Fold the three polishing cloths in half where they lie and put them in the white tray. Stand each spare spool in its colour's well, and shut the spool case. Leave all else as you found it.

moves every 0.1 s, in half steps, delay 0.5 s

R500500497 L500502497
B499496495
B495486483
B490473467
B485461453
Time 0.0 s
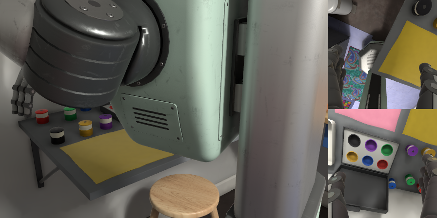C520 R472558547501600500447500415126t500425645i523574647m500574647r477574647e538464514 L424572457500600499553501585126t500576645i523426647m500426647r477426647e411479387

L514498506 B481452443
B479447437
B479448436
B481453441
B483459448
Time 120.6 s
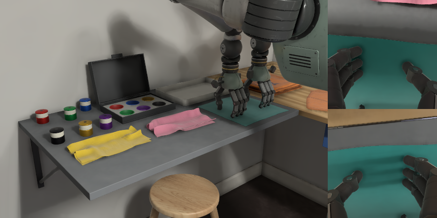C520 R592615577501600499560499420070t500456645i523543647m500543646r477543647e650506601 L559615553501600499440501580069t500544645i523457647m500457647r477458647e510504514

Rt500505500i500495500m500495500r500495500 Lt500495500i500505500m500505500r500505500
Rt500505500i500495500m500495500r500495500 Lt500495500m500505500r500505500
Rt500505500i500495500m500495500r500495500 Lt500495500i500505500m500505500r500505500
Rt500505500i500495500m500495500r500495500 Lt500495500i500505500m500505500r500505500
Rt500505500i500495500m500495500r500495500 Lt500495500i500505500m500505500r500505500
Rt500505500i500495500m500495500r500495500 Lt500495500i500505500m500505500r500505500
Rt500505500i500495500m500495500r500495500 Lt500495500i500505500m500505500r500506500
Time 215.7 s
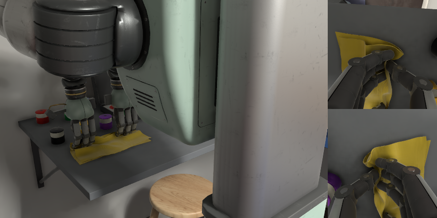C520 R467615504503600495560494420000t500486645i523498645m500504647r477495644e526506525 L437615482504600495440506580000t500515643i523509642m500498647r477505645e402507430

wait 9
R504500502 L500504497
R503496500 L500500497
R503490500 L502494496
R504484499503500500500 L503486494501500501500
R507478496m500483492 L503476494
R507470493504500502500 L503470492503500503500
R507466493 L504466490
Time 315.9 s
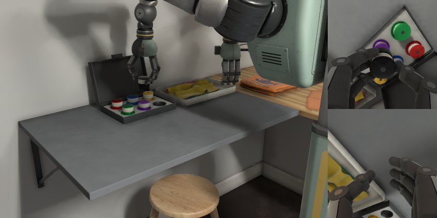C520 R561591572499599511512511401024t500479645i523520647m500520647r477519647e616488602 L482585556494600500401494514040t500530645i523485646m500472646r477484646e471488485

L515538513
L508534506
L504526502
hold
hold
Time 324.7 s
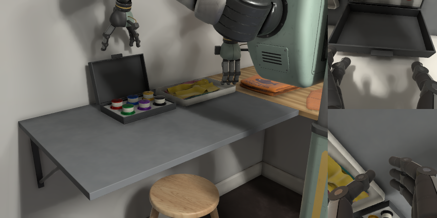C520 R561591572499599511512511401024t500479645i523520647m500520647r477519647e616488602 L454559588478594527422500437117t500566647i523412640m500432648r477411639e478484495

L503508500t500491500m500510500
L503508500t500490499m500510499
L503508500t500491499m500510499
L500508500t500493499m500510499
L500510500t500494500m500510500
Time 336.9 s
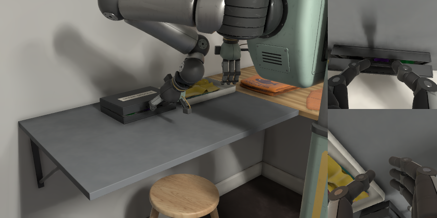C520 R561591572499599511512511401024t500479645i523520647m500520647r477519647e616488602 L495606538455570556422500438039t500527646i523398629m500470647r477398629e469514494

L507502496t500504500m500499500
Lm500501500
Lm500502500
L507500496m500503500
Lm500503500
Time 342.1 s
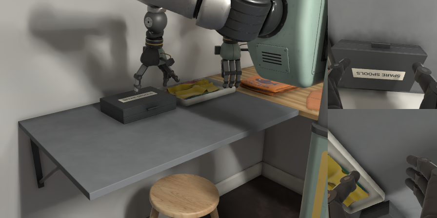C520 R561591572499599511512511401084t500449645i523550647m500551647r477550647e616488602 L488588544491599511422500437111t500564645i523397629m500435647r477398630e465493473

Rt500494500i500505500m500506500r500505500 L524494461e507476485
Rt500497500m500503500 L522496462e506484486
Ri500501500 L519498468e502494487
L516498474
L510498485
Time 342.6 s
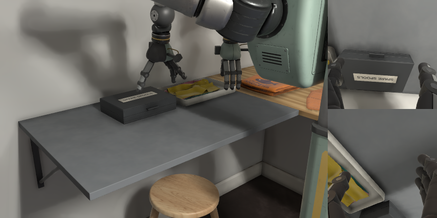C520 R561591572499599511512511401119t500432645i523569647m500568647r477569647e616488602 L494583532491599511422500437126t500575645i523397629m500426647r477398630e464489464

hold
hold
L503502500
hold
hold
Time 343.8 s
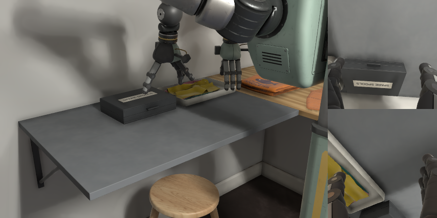C520 R561591572499599511512511401126t500425645i523574647m500574647r477574647e616488602 L499581522491599511422500437126t500576645i523397629m500426647r477398630e465485459

R494496520494512503500
R492496524493516504500
R491496528490520504500 L501500499
R491494531489522505500
R488494536487524507500
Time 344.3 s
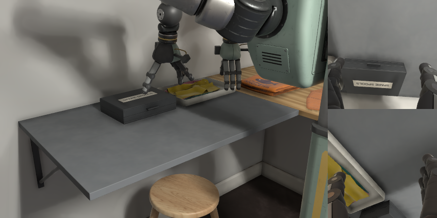C520 R561591573499599510510510401126t500425645i523574647m500574647r477574647e617488603 L499582522491599511422500437126t500576645i523397629m500426647r477398630e465485459

R488494539487526507500
R488496542487526507500e522510506
R489496544487528507500
R486496546484530507500
R487498548484530507500
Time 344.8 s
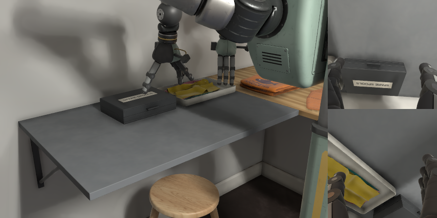C520 R558590579497600503496503400126t500425645i523574647m500574647r477574647e624491605 L499581522491599511422500437126t500576645i523397629m500426647r477398630e465485458

R486500549484532507500
R486500549484532510500
R487502551484532510500
R489504549484532507500
R487508548484530507500
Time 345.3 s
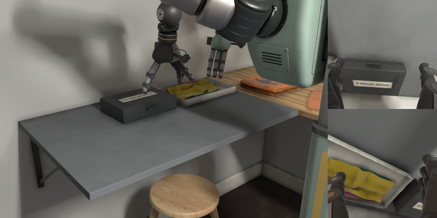C520 R553588591490599491469488406126t500425645i523574647m500574647r477574647e632494607 L499581522491599511422500437126t500576645i523397629m500426647r477398630e465485458

R489510546486530508500
R492512546486530508500
R492514544487528507500e494520503
R491518539491520505500e489516503
R492522535494512503500e477516502
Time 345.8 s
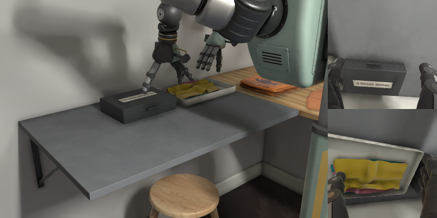C520 R549588605479596480443471423126t500425645i523574647m500574647r477574647e637501609 L499581522491599511422500437126t500576645i523397629m500426647r477398630e465485458

R495524530
R495526524
R498526516501500501500
R501526510
R501522504
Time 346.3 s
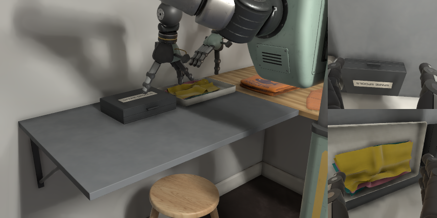C520 R545591618467591475428459443126t500425645i523574647m500574647r477574647e639507610 L499581522491599511422500437126t500576645i523397629m500426647r477398630e465485458

R501520501
R501510499
hold
hold
hold
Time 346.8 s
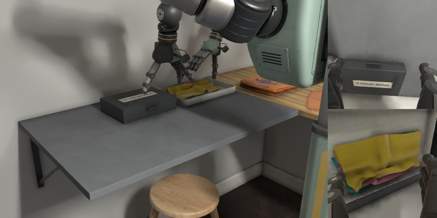C520 R544598624466591475428458446126t500425645i523574647m500574647r477574647e636510610 L499581523491599511422500437126t500576645i523397629m500426647r477398630e465485458

hold
R501506499
R501512499501500499500
R501516501503500494500
R501518501503500494500
R503520500504500496500
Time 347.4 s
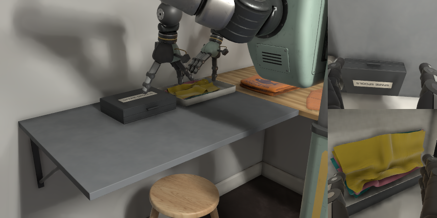C520 R544600624466591475428458445126t500425645i523574647m500574647r477574647e635512611 L499581522491599511422500437126t500576645i523397629m500426647r477398630e465485458

R503520500504500496500
R501516499
R501512499503500497500
R503508500
hold
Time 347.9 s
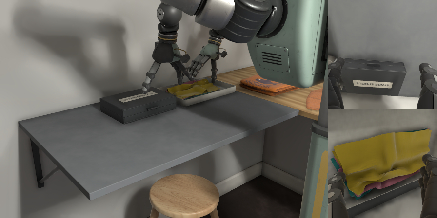C520 R543604625469592477426461445126t500425645i523574647m500574647r477574647e632512610 L499581522491599511422500437126t500576645i523397629m500426647r477398630e465485458

hold
hold
R504502499
R504504499
R506506497
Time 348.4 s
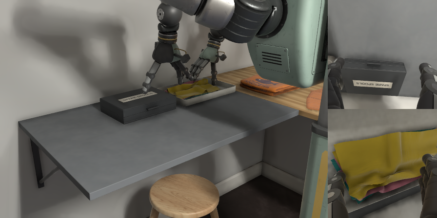C520 R543607625471593479425464444126t500425645i523574647m500574647r477574647e630513610 L499581523491599511422500437126t500576645i523397629m500426647r477398630e465485458

R506506497
R504504496
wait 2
Rt500499500
hold
R506502494
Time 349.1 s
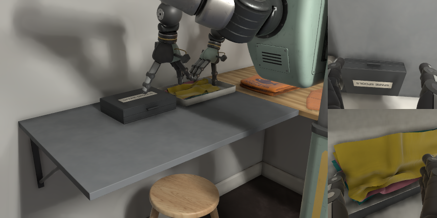C520 R544608625471593479425464444126t500425645i523574647m500574647r477574647e631514610 L499581522491599511422500437126t500576645i523397629m500426647r477398630e465485458

R507502493
R509502492
R509502492t500501500
hold
hold
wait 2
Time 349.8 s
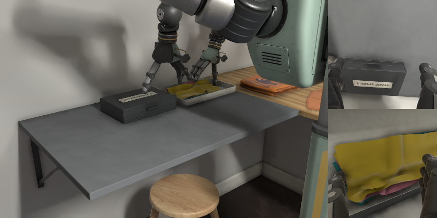C520 R544608624471594479425465444126t500424645i523574647m500574647r477574647e632514611 L499581522491599511422500437126t500576645i523397629m500426647r477398630e465485458

R503500494t500501500
R504500490
R506500489
R507500490
R509502492
R509502492
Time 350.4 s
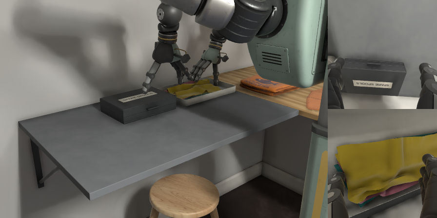C520 R545608623471594479425465444126t500424645i523574647m500574647r477574647e633514611 L499581523491599511422500437126t500576645i523397629m500426647r477398630e465485458

hold
hold
Rt500499500
hold
R503500497
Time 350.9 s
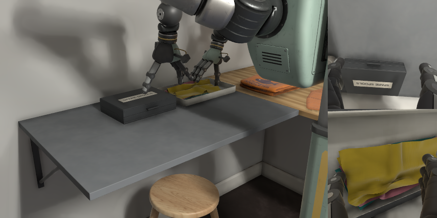C520 R547608621471593479425464444126t500425645i523574647m500574647r477574647e635514611 L499581522491599511422500437126t500576645i523397629m500426647r477398630e465485458

R503496497
R501488499
R501478499
R501468499e489478497
R503460497
R503458497
R503472497
hold
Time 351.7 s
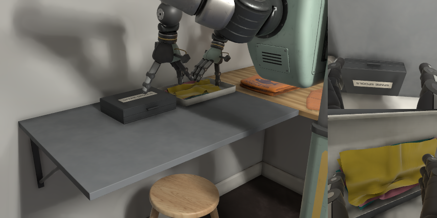C520 R547607621471593479425464444126t500424645i523574647m500574647r477574647e636513611 L499581523491599511422500437126t500576645i523397629m500426647r477398630e465485458

R501502499
hold
hold
hold
R509486486501500499500
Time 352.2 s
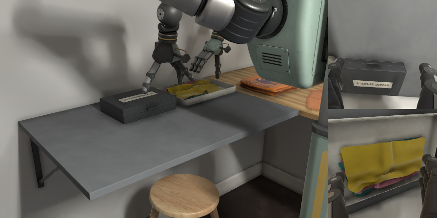C520 R547597620471593479425464444126t500424645i523574647m500574647r477574647e637508610 L499581522491599511422500437126t500576645i523397629m500426647r477398630e465486458

R516472471502500496500
R527464453503500494500
R533466436503500494500
R539470422506500494500
R542476413504500493500e524482496
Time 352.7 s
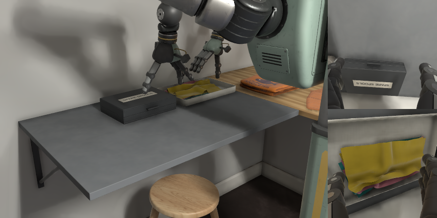C520 R547597620471594479425465444126t500424645i523574647m500574647r477574647e637508610 L499581523491599511422500437126t500576645i523397629m500426647r477398630e465486458

R545480408504500493500e517480495
R542486408504500493500e510484496
R540490412504500493500
R536492422502500493500
R530496439502500493500
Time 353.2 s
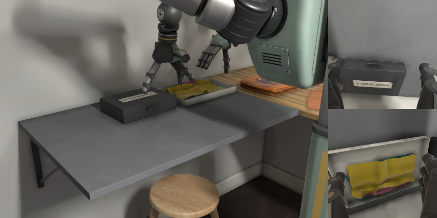C520 R555588604476596483424471443126t500424645i523574647m500574647r477574647e645504609 L499581523491599511422500437126t500576645i523397629m500426647r477398630e465486458

R521498452
R513500473501500499500
hold
hold
R501502499
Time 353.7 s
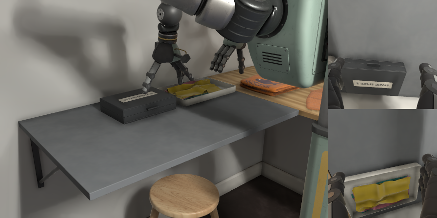C520 R565584582482597487422478442126t500424645i523574647m500574647r477574647e649500608 L499581522491599511422500437126t500576645i523397629m500426647r477398630e465485459

hold
hold
hold
hold
hold
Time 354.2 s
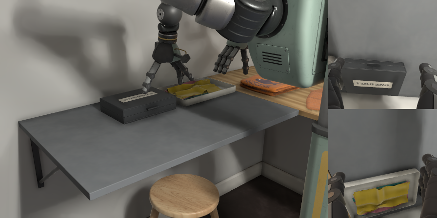C520 R567584577483598488421479442126t500424645i523574647m500574647r477574647e649499608 L499581523491599511422500437126t500576645i523397629m500426647r477398630e465485459

hold
hold
hold
hold
hold
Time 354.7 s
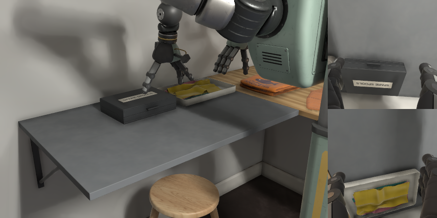C520 R567584577483598488421479442126t500424645i523574647m500574647r477574647e649499608 L499581522491599511422500437126t500576645i523397629m500426647r477398630e465485459

hold
hold
hold
hold
hold
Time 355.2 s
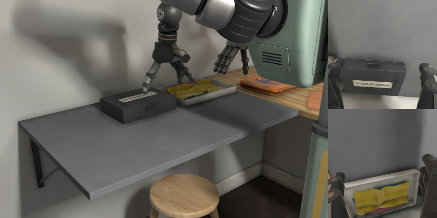C520 R567584577483598488421479442126t500424645i523574647m500574647r477574647e649499608 L499581522491599511422500437126t500576645i523397629m500426647r477398630e465485459

done
